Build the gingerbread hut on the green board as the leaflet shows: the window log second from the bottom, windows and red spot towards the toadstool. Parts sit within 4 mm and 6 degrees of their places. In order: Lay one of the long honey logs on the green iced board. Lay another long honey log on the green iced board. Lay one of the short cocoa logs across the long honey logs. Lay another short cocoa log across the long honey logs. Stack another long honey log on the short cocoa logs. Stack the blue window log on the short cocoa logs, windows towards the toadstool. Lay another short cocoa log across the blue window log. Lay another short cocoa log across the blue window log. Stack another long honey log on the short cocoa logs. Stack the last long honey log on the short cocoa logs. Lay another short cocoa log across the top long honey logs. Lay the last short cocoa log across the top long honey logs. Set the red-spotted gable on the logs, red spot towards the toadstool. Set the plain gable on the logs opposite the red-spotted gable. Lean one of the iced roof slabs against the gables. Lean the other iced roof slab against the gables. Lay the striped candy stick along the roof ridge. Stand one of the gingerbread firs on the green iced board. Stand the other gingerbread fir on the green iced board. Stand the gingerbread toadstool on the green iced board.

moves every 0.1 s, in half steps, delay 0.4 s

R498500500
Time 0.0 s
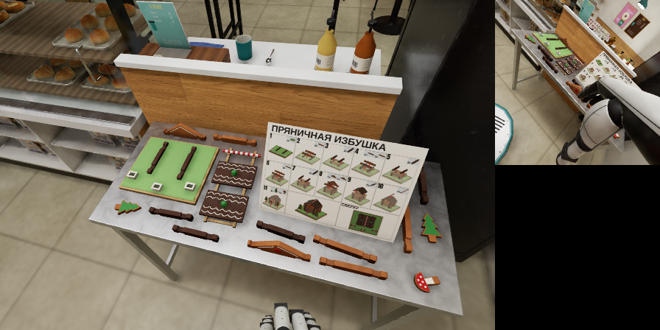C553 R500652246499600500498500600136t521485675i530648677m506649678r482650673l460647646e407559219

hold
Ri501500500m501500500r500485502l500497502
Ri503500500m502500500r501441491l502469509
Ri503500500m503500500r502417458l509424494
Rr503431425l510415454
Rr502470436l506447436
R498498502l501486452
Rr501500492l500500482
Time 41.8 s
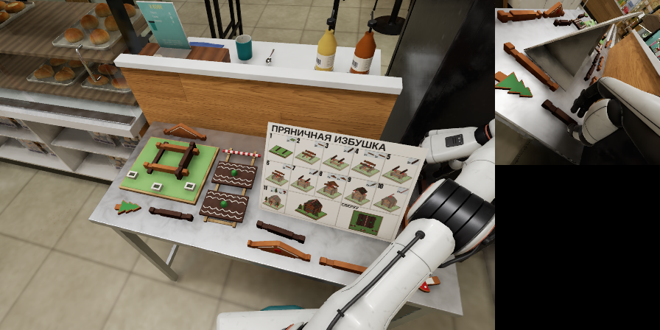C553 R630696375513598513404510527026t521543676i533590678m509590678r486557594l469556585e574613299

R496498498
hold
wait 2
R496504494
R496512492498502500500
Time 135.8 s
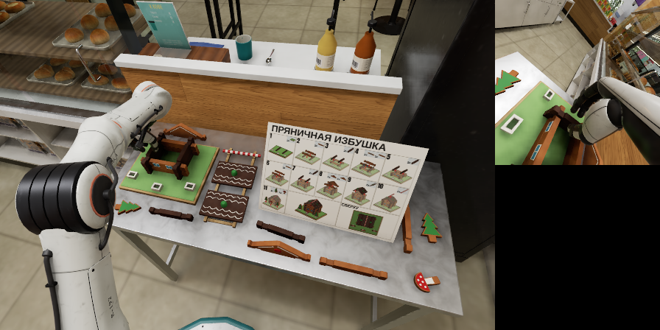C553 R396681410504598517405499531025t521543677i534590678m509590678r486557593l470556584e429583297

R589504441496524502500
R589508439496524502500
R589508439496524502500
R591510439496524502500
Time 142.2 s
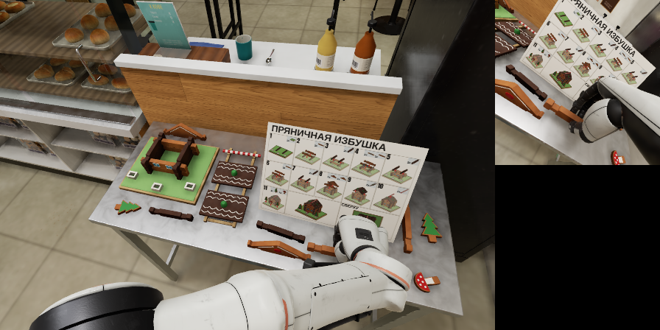C553 R545690313499600501526499596011t521551676i534583678m508584677r486558583l470558575e465566249

R413478565
R415482565
R413484567
R413486567
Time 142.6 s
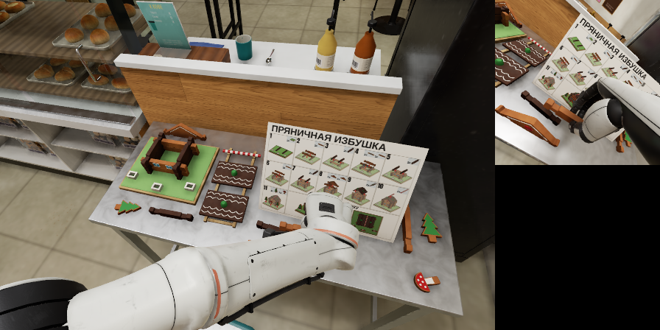C553 R526683327499600501526500596011t521551676i534583678m508584677r486559580l469559573e452561248

R417486567
R415490569502500502500
R415490569
R415490567
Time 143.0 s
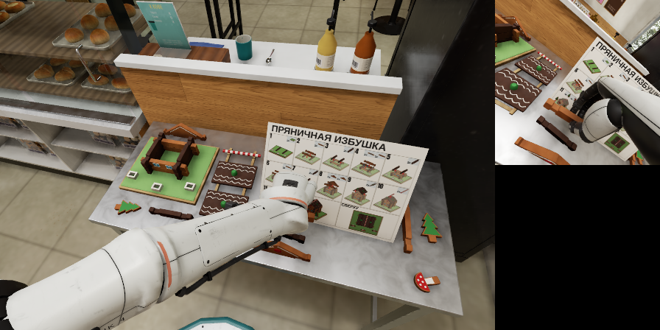C553 R508679341499600500526500596011t521551676i534583678m508584677r485560580l469560572e443559247

R417490567
R417492569
R415492569
R415492569
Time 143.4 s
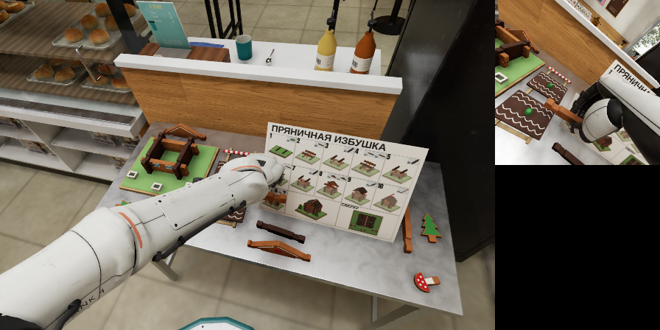C553 R489678356499600500527500596011t521551676i534583678m508584677r485560580l469560572e439559248

R417492567
R415492569t500510497m500494497r500501499
R417492569
R417492571
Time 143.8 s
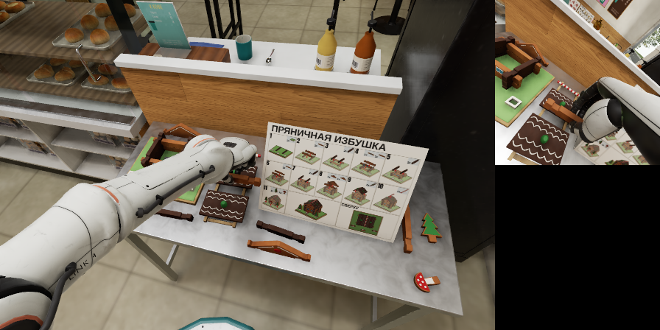C553 R471676371499600500526500596011t521551676i534583678m508584677r485560580l469560572e438560253

R417494571
R417494571
R421492569
R421492571
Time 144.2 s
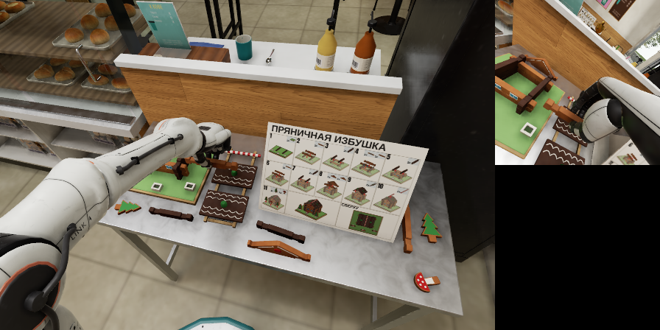C553 R453675387499600500526500596011t521551676i534583678m509583677r486561579l469560572e436562262

R423492573
R425494573
R433500565
R443506555
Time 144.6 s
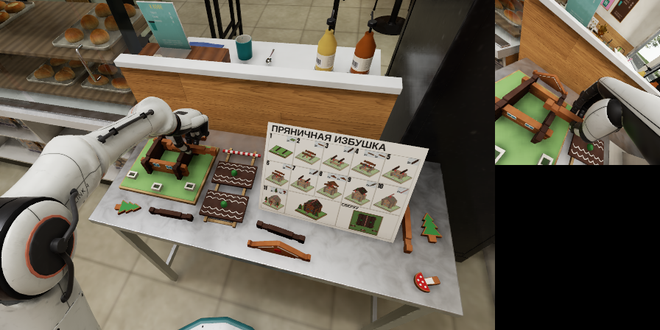C553 R435674403499600500526500596011t521551676i534583678m509583677r486561579l469560572e432566273

R459514539
R476520524
R488522512
R498520504
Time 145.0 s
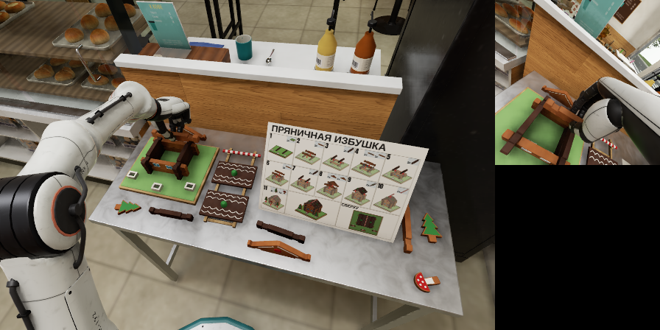C553 R419674418499600500526500596011t521551676i534583678m509583677r486561579l469560572e426573286

R502512498
hold
hold
hold
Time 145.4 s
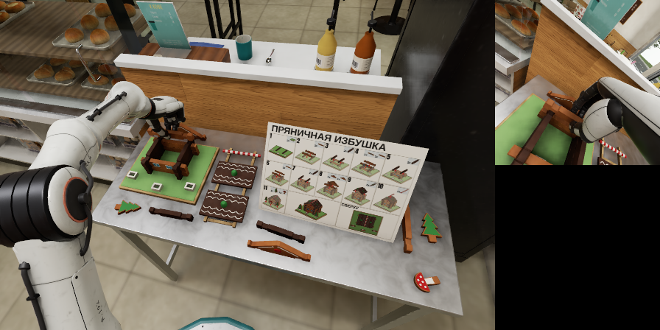C553 R413679423499600501526500597011t521551676i534583678m509583677r486561579l469560572e423579293

hold
hold
R504498496
R504496496
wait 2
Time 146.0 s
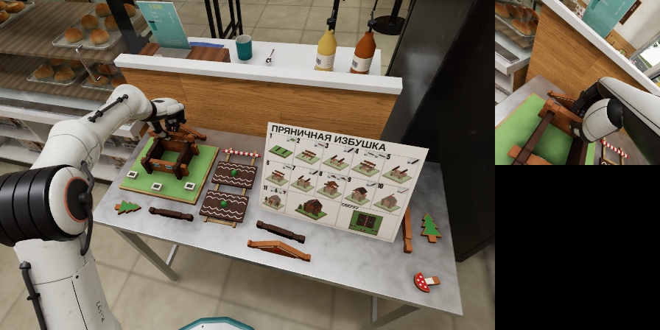C553 R414680423499600501526499597011t521551676i534583678m509583677r486561579l469560572e423579293

hold
R502506496504504500500
R500512496508506498500
R498518496
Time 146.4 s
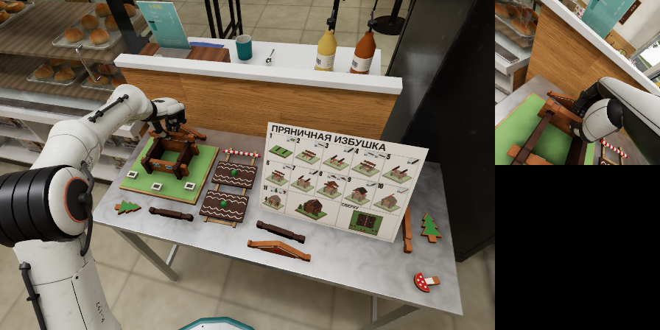C553 R414680423499600501526499597011t521551676i534583678m509583677r486561579l469560572e423579293

R500518498
R502516498
R502510498t500507498i499495498m500496498
Rt500502499i500498499m500499499
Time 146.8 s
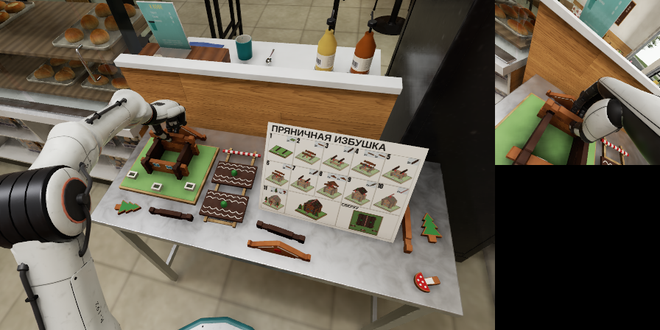C553 R414682423499600505529496596011t521551676i534583678m509583677r486561579l469560572e423578292

Rt500499500i500501500m500501500
Rt500499500i500502500m500501500
Rt500499500i500502500m500502500
Rt500498500i500503500m500502500
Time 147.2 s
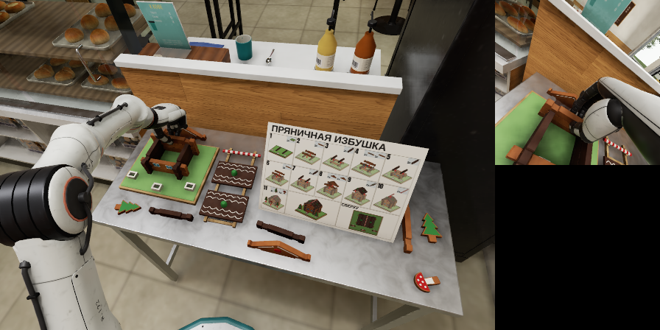C553 R414685423500600505529496596011t521550676i534583677m509583677r486561579l469560572e423579293

Rt500497500i500503500m500503500
Ri500503500r500499501l500499501
Rt501497500r500499505l501498505
R500498498m500502501r500498505l500498504
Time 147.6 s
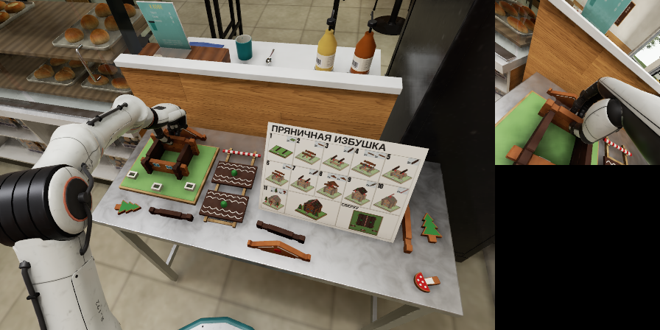C553 R414685423500600505529496596015t520548676i534585677m509585677r486561579l469560572e423579293

Rt501498501i500501501r500498509l501498507
Rl500500505
Rr500500505l500501504
R502494498r500500503l501500502
